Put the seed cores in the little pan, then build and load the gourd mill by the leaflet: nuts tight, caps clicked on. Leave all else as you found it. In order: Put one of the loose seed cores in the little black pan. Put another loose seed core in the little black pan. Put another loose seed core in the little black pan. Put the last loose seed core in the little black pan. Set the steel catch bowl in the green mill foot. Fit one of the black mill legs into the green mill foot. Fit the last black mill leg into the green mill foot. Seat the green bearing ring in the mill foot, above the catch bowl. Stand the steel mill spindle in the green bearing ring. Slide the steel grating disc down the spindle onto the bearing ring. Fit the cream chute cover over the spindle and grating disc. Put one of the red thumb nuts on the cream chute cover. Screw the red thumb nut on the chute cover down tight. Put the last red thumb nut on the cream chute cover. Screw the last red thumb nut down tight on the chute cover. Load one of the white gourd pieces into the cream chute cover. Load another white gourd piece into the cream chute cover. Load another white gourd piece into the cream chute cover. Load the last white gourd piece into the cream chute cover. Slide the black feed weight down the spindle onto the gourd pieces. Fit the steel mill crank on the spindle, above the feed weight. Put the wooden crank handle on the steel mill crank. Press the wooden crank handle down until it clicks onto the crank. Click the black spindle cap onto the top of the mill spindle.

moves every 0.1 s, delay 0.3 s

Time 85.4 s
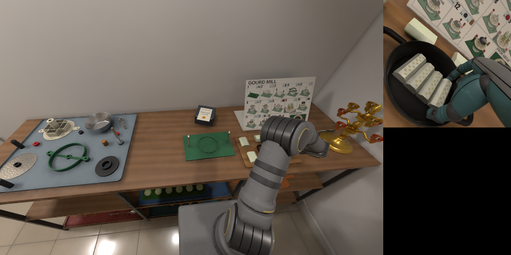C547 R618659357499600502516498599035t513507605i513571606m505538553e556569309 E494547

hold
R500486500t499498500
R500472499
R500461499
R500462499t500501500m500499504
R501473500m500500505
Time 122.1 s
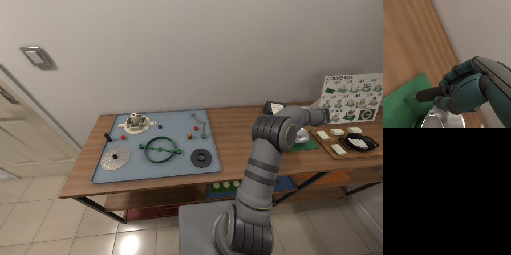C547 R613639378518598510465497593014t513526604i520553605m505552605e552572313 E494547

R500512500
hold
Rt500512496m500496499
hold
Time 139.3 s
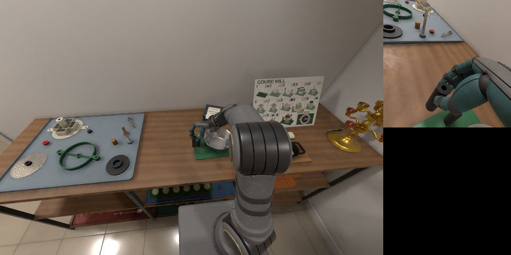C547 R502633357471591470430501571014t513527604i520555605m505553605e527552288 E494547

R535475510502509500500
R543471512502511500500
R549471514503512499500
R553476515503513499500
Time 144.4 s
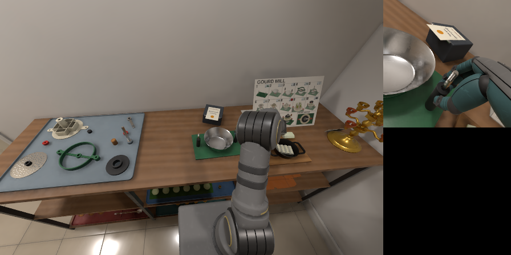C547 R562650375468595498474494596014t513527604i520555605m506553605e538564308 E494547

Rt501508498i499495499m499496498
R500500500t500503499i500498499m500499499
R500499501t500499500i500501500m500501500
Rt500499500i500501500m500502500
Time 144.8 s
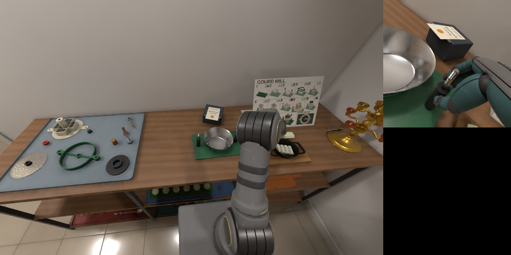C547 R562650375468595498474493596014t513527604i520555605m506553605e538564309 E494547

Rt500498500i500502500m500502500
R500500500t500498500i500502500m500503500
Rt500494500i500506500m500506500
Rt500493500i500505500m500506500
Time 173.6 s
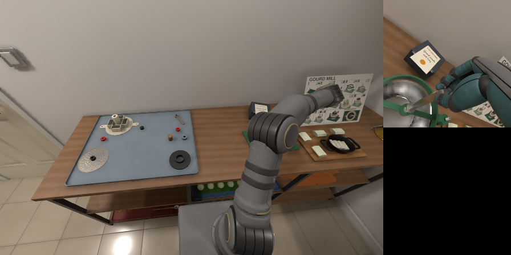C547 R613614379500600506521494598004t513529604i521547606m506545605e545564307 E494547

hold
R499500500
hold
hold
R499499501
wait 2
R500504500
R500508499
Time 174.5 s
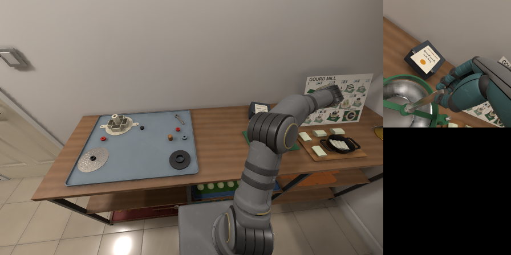C547 R613614379500600506521494598004t513529604i521547606m506545605e545564307 E494547

R500512499
R500511499
R499508500
hold
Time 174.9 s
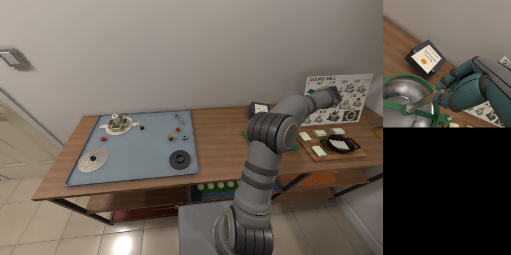C547 R612616379500600506521494598004t513529604i521547606m506545605e545564307 E494547

hold
hold
Rt502510497i497492497m499496498
R500500500t501504499i499497499m500499499
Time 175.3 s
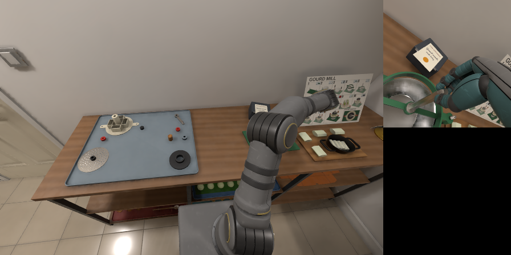C547 R612618379500600506521494598004t513529604i521547606m506545605e545564307 E494547

Rt500499500i500501500m500501500
Rt500499500i501501500
Rt500498500i500502500m500502500
Rt500498500i500502500m500503500
Rt500495500i500507500m500508500
Rt500493500i499509499m500510500
Rt500495500
Rt500498500i499504500
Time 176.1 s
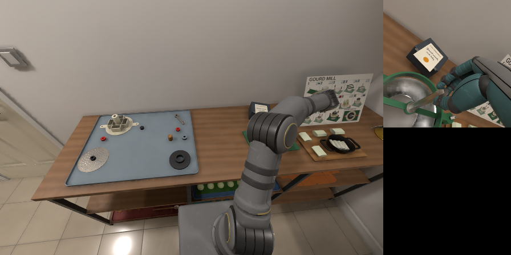C547 R612618379500600506521494598010t513526605i521550606m505548605e545564307 E494547

R500499501
R500492500
R500482499
R492476498500499501500
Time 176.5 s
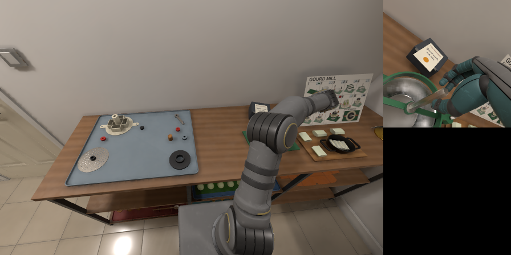C547 R612618379500600506521494598024t513521605i520558605m505557605e545564307 E494547

R480477496500496503500
R466484495500493504500
R457493493500491506500
R456502494500491506500
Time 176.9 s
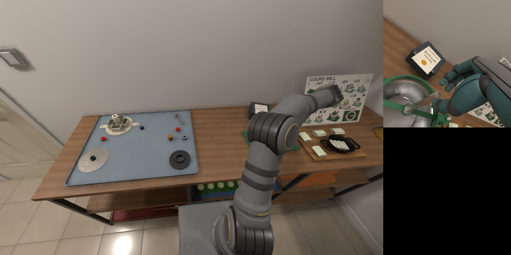C547 R611613379500600506521494598024t513521605i520558606m505557605e545563306 E494547

R462508495500493505500
R474508497500495504500
R487505499
R496502500
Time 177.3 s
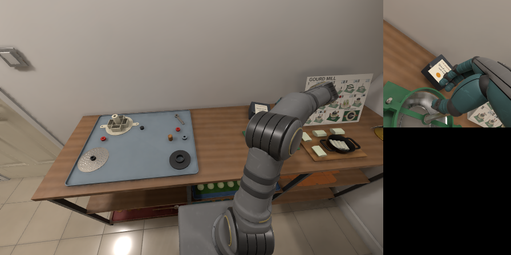C547 R597610376493600506511495599024t513521605i520558606m505557605e540558299 E494547

hold
hold
hold
hold
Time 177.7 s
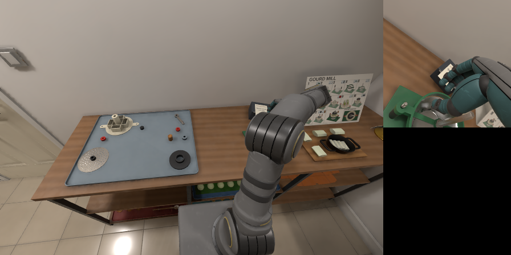C547 R592612376490599506508495600024t513521605i520558606m505557605e539556296 E494547

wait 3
R501500501
B500505500
B500515500
R498499500 B500525500
B500535500
B500544500
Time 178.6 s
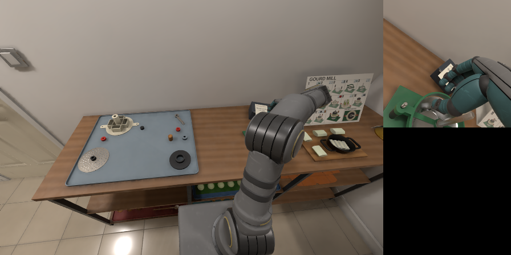C547 R592613376490599506508495600024t513521605i520558606m505557605e539556297 E494547

B500552500
B500558500
B501563500
B501568500
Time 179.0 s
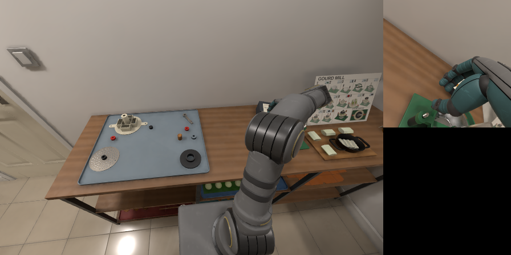C547 R592612376490599506508495600024t513521605i520558606m505557605e541556297 E494547

B500571500
B500572500
B500572500
B500570500
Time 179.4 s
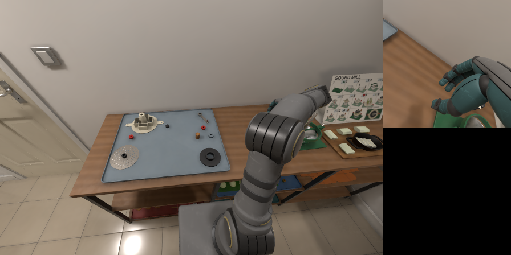C547 R592612376490599506508495600024t513521605i520558606m505557605e542556297 E494547

B500567500
B501562500
B501556499
B500548499
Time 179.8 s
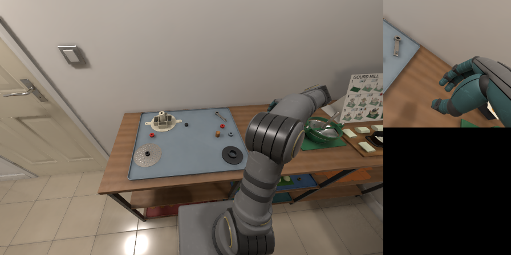C547 R592612376490599506508495600024t513521605i520558606m505557605e543556297 E494547

R502500500 B500540500
B500531500
B500522500
B500511500
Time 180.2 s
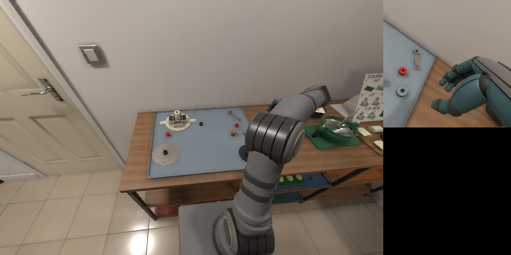C547 R592612376490599506508495600024t513521605i520558606m505557605e541556297 E494547

hold
hold
B500500500
Rt500496501i500505501m500496498
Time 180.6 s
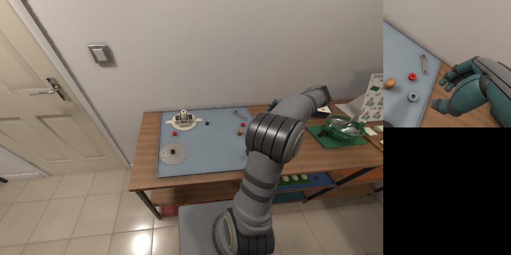C547 R592612376490599506508495600024t513521605i520558606m505557605e540556297 E494547

Rt500486502i498516502m499486487
Rt500476500i497525500m499479471
Rt500473498i494525497m500485467
Rt500480497m501494472
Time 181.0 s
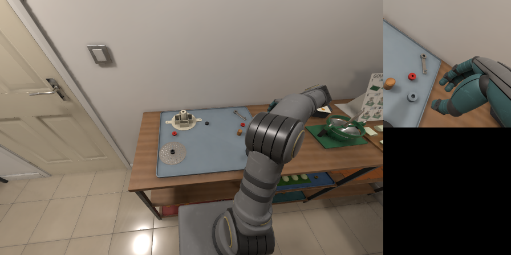C547 R592612376490599506508495600026t513519605i520561606m505555604e539556297 E494547

Ri496507497m501498486
hold
Rm500500497
hold
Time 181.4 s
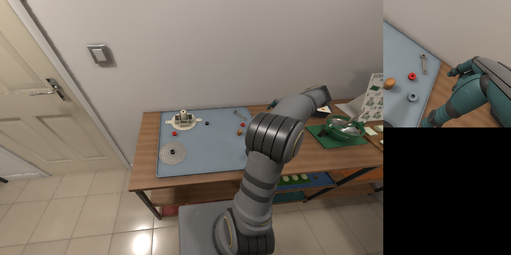C547 R592612376490599506508495600058t513492604i514588605m505537567e539556297 E494547

hold
Rm500500499
R496501500500499500500t500503501i499490502
R483506498500496502500t500509501i499484502
R467512496500493504500t500511501i500483501
R451518494499490507500t500512500i500488500
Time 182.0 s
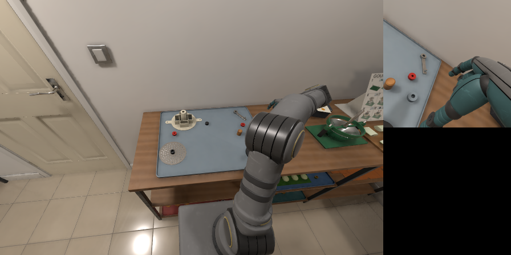C547 R592612376490599506508495600060t512490603i513588604m505537563e539556297 E494547

R442521493499488508500t500511500i500490500
R438523493498487508500t500512500i500495500
R436523493498487508500t500503500i500499500
R436523493498487508500t500505500i500495500m500500499
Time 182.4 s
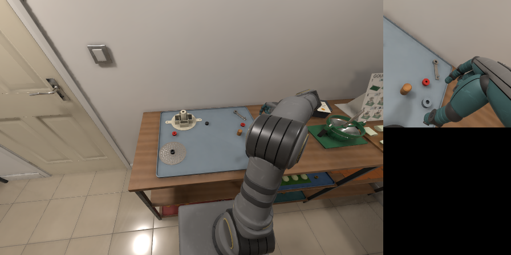C547 R580617374485599504500496600038t513502604i513570605m505537562e537554293 E494547

R437523492498486508500t500501500i500498500m500500501
R437524492497486508500t500504500m500500501
R437524493497486508500t500504500
R436524493497487509500i500496500m500500499
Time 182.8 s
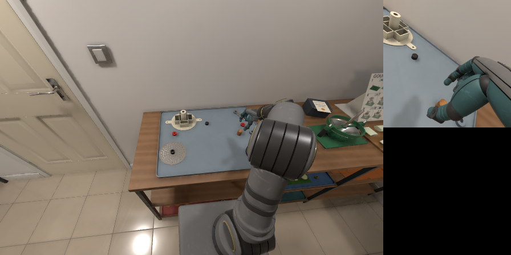C547 R558625372475597499485497599028t512509605i512564605m505537562e536552287 E494547

R436524493497487508500t500501500i501500500
R437523493496487508500t500501500i500501500e486505512
R437523493496487508500t500501500i500502500
R436524493496487508500m500500501
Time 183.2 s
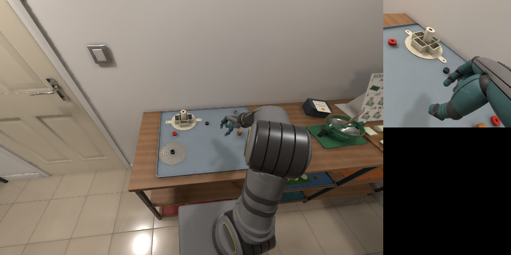C547 R535633369467594491469498595023t513513605i513562605m505537562e534552287 E494547

R436524493496487507500
R436524493495486507500
R436523493495486507500
R437524493495487507500
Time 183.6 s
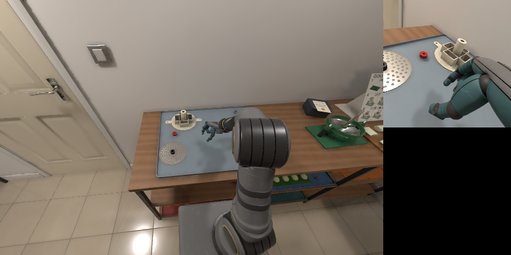C547 R513641366461590481455499589024t513514605i513564605m505537562e529554291 E494547

R439523493495488507500
R445521494496489506500e478519520
R455516495496491505500
R472510497498494503500
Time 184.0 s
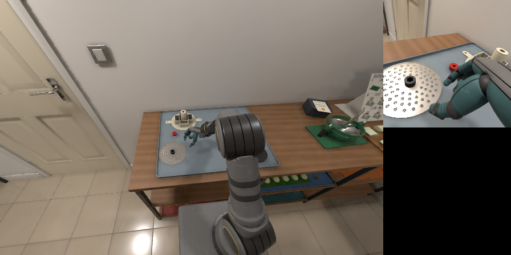C547 R490649363458585469441500580023t513514605i513564605m505537563e523558299 E494547

hold
hold
hold
R499505498
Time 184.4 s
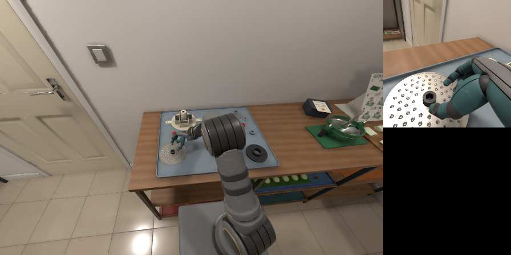C547 R476655361458582461433500574023t513514605i513564605m505537563e516564304 E494547

R497511495
R495516493
R494516493t500503500i500497500
R495512494t500505500i500495500
R497507496t500505500i500495500
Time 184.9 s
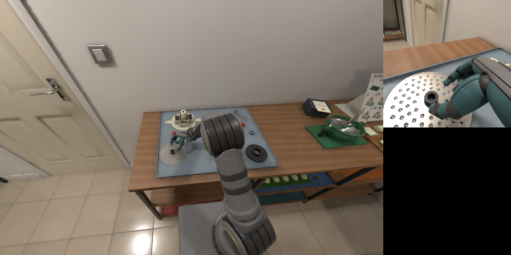C547 R475656360457582461433500574023t513514605i513564605m505537563e516565305 E494547

Rt500505500i500495500
Rt500505500i500495500
Ri500495500
R501498501t500505500i500495500
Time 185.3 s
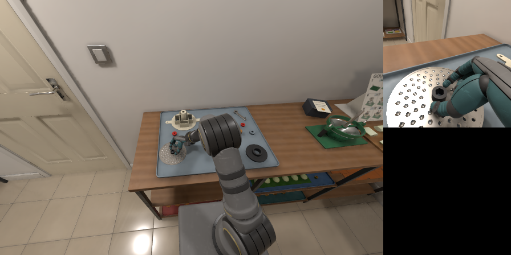C547 R473661358457582461433500574018t513518605i513560605m505537563e515566306 E494547

Rt500505500i500494500
Rt500505500i500500499
Rt500504499i500495499m500500499
Rt501510497i502489497m500500498
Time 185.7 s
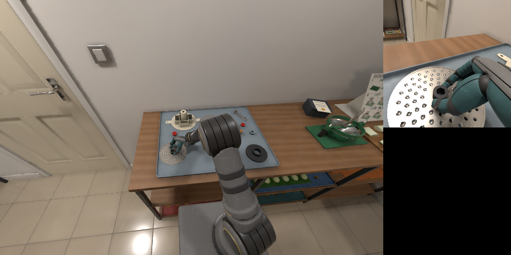C547 R473661358457582461433500574011t513523605i513555606m505537563e515566306 E494547

Rt501515494i503483494m500500497
R500498500i503483494m500500497
R502487500500501500500t502517495i503482494m500500497
R505475501t502517495i502483494m500500497
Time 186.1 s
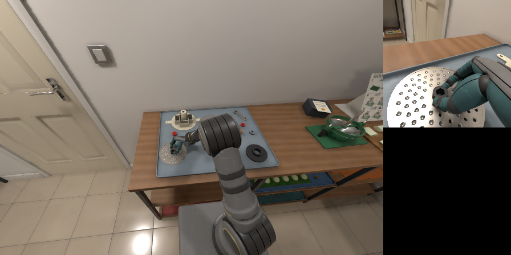C547 R473661358457582461433500574008t513524605i513554606m505537561e515566306 E494547

R516464503500504500500
R527459505500506500500m500500497
R533462506500508500500
R530468506500507500500
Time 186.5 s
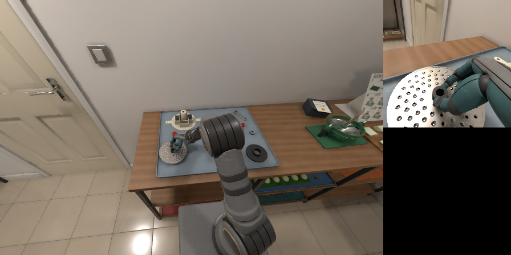C547 R474656358457582462433500574007t512524604i513552605m505537558e516564304 E494547

R520481504t503517495m500500498
hold
hold
R501499500m500501498
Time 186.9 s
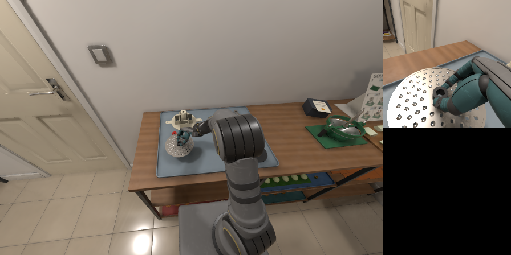C547 R484644360454582466440500580008t512524604i513552605m505537555e521558297 E494547

hold
hold
B500497500
B500491500
B500483500
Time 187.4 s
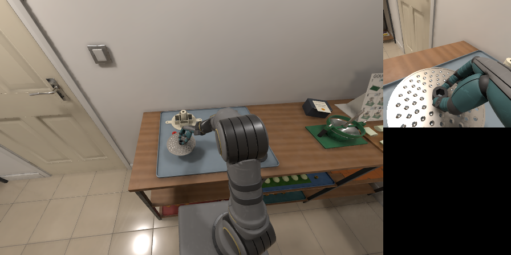C547 R485643360454582466441500580008t513524604i513552605m506538553e522557296 E494547

B500476500
B500469500
B500462500
B500456500
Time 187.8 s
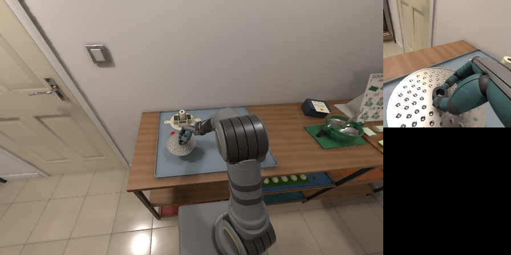C547 R486643360454582466440500580008t513524604i513552605m506538553e523557296 E494547

B500451500
B499445500
B499440501
B500436501
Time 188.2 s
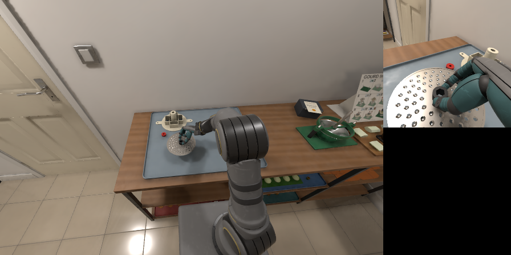C547 R486643360454582466440500580008t513524604i513552605m506538553e523557296 E494547

B500433500
B500430500
B499427500
B499425500
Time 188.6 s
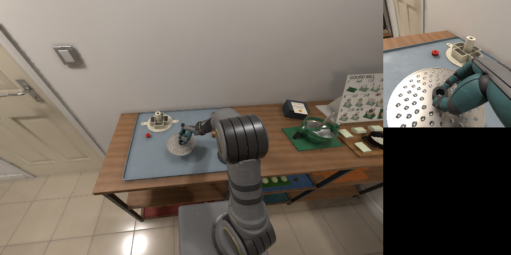C547 R485643360454582466440500580008t513524604i513552605m506538553e523557296 E494547

B500424500
B500424500
B500425500
B499426501
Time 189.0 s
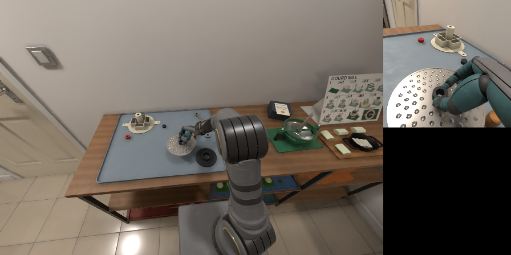C547 R485643360454582466440500580008t513524604i513552605m506538553e522557296 E494547

B500427501
B500429500
B500433500
B499437500
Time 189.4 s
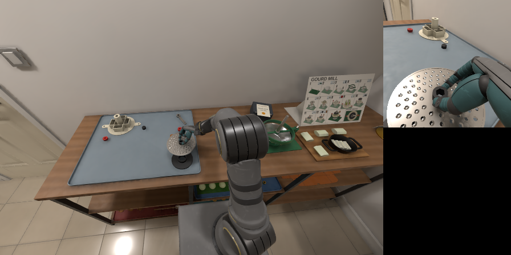C547 R485643360454582466440500580008t513524604i513552605m506538553e522557296 E494547

B499441500
B500445500
B500451500
B500457500
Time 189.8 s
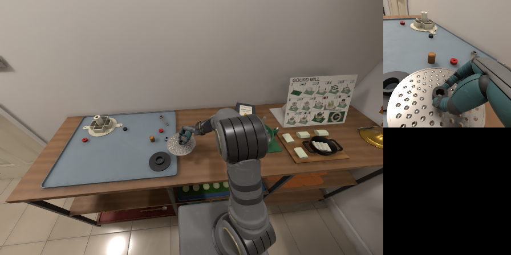C547 R485643360454582466440500580008t513524604i513552605m506538553e522557296 E494547

B500463500
B500470500
B500477500
B500484500
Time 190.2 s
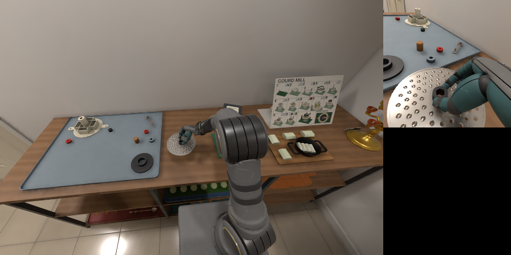C547 R485643360454582466440500580008t513524604i513552605m506538553e522557296 E494547

B500491500
hold
hold
hold
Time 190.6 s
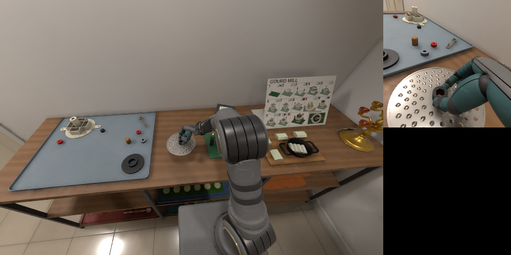C547 R485643360454582466440500580008t513524604i513552605m506538553e522557296 E494547

hold
R509486502500502500500
R517471503500504500500
R526455505500506500500
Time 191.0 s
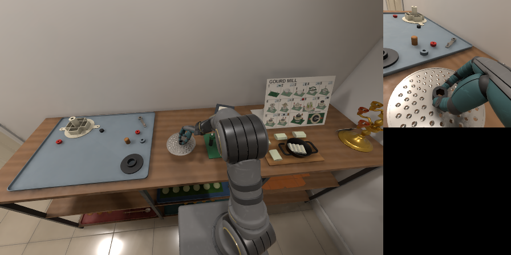C547 R485643360454582466440500580008t513524604i513552605m506538553e523557296 E494547

R531447505500508500500
R534443506500509501500
R537442506500509501500
R542446507499510501500
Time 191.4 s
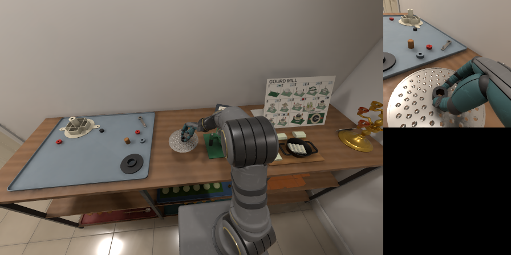C547 R490635361453582468444500583008t513524604i513552605m506538553e525554292 E494547

R548454509499512500500
R556469510499514500500
R563484511500515500500
R567494512500516500500
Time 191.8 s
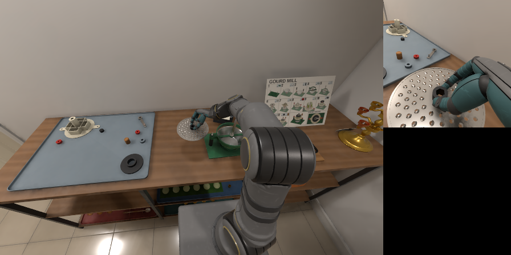C547 R502615364449582474453499588008t513524604i513552605m506538553e532550282 E494547

R568499512500517501500
R568501512500517501500
R566503511500517500500
R559506510500515500500
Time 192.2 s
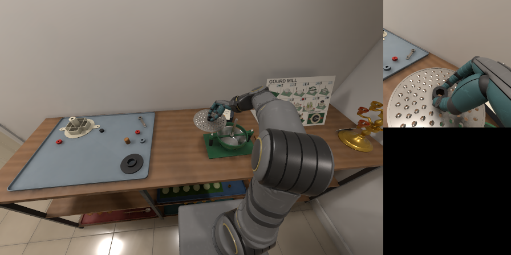C547 R522608367445582483469500595008t513524604i513552605m506538553e535550280 E494547

R548509508500513500500
R530508505
R514505503
hold
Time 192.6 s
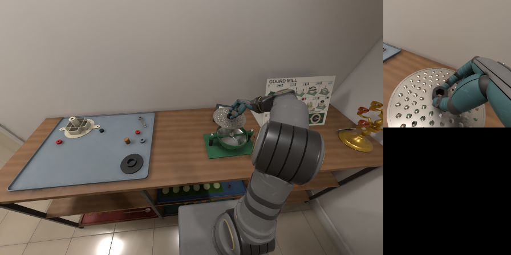C547 R545608372442581494489500599008t513524604i513552605m506538553e537551286 E494547

hold
hold
hold
hold
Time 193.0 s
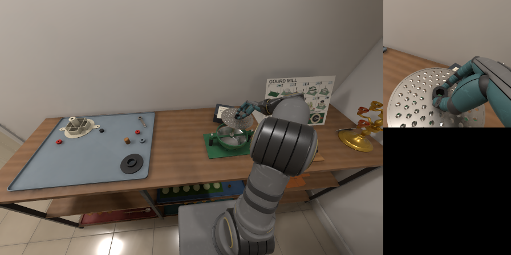C547 R552611373441581498496500600008t513524604i513552605m506538553e538553289 E494547

R501500500500501500500
R501501500
R501503500
R500504500
R500505500
R500506500
